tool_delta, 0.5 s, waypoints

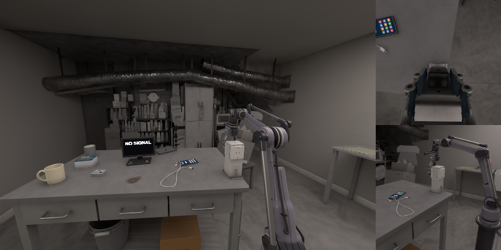R 287 290 834, -4 98 18, 99 1 17, 54. Camera 465, 0 17 99, 100 0 0

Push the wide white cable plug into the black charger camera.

R550458499500500500500
